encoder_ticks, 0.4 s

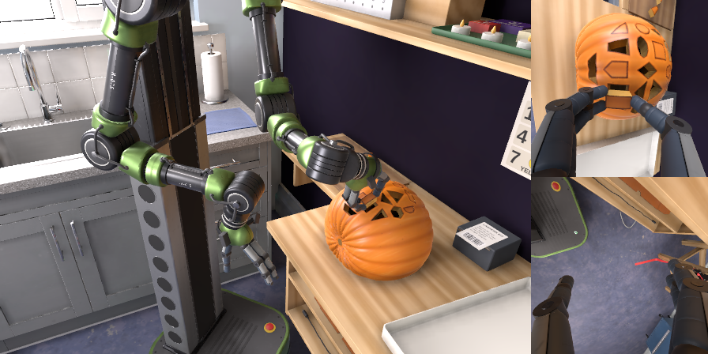R joints -7 -31 117 5 -107 16, 258 -204 67, 30 -6 -95, 94 -14 31, 126, tips 0 -75 146, 12 74 147, -12 74 147. L joints -47 18 82 -70 -108 -110, 486 17 222, 10 50 -86, 63 64 44, 30, tips 0 23 145, 12 -24 146, -12 -25 146. Torso joints 815. Base. Camera 626 -830 778, -39 76 -52, 90 45 -1
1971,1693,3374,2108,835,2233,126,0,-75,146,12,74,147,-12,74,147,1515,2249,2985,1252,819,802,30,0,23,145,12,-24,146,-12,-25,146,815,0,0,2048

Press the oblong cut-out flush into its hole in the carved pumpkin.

1971,1693,3374,2108,835,2233,126,0,-75,146,12,74,147,-12,74,147,1517,2239,2989,1260,828,807,15,0,15,143,12,-18,145,-12,-18,145,815,0,0,2048
